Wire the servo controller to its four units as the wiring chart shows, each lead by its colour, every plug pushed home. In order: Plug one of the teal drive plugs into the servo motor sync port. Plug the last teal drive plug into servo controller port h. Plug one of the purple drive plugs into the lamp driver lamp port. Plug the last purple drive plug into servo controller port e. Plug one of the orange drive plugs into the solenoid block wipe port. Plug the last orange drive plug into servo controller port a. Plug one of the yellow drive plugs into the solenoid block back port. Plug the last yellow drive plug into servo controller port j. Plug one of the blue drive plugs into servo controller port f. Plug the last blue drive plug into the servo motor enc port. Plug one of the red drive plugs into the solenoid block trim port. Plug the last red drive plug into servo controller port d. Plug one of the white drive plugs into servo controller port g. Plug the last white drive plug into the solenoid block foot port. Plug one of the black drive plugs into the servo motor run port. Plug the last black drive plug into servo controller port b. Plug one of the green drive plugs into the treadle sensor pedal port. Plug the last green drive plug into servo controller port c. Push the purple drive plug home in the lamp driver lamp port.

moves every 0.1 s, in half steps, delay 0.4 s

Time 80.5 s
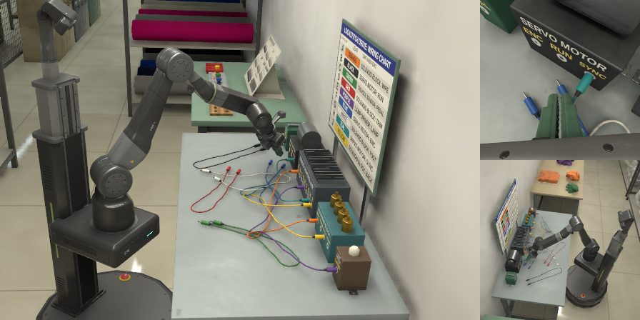C525 R552709717542581540569500428003e453610668

R492504497
R494506499
R498508502
R500510502
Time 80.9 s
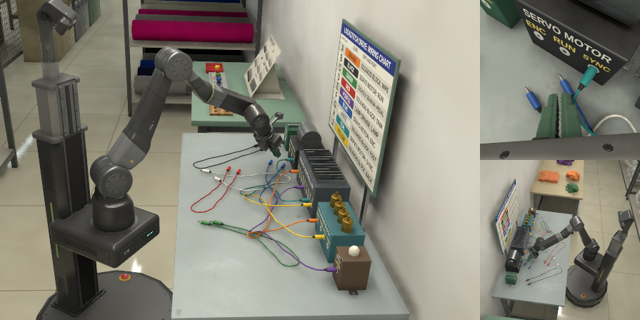C525 R549711716542581540569500428003e452610668

R500510502500498498500
R500508502
R500508502
R500508502
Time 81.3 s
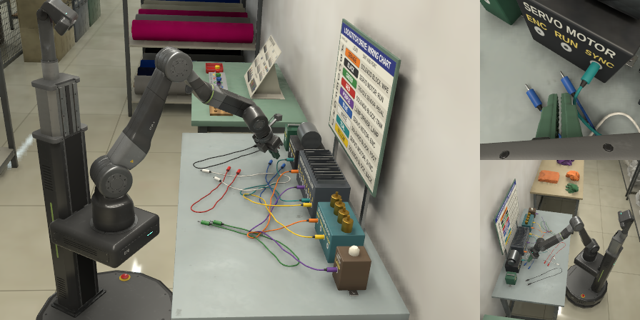C525 R549712716542581540569500428003e452610668

R502508502
R504508502
R504508500
R504508500
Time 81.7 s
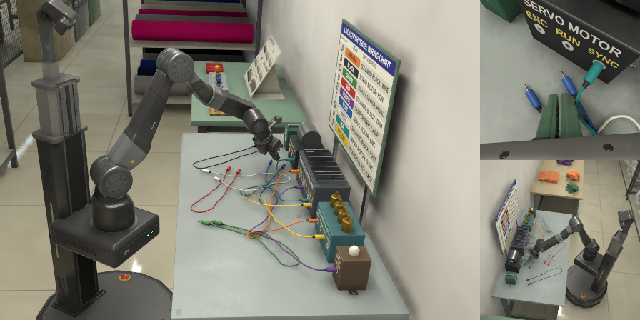C525 R549715717542581541570500428003e454611669

R506506501
R506506501
R506506501
R506506501
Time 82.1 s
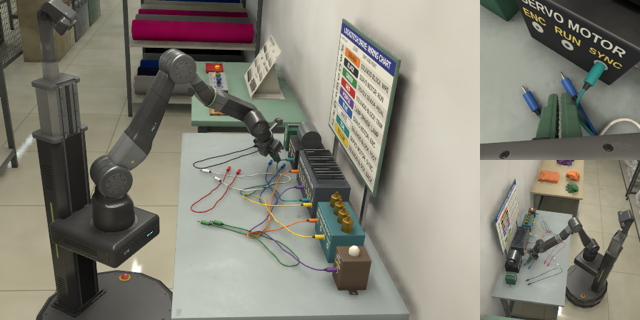C525 R550717717542581541570500428003e455612670

R508504497
R509502495
R511500493
R511500495500500500528
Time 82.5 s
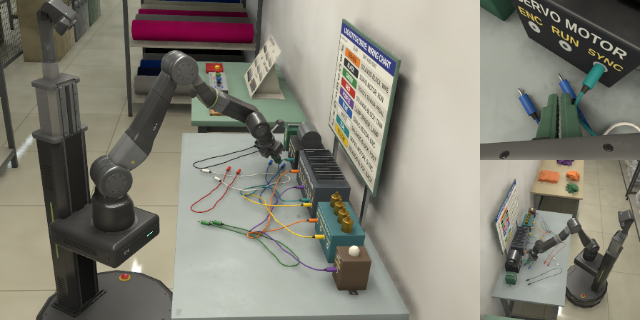C525 R552719718542581541570500428003e457613671

R506500497
hold
hold
R502498498500500500500
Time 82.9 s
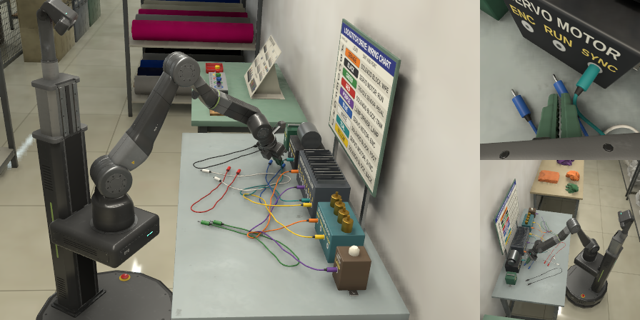C525 R553720717542581541570500428002e459614671

R504500496
hold
hold
hold
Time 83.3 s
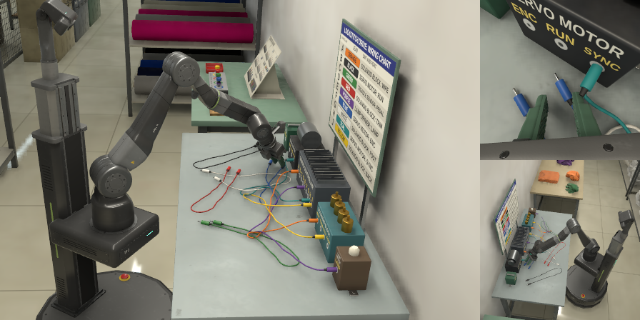C525 R553720717541582540570500429029e459615671

hold
hold
R503488490
R496474484
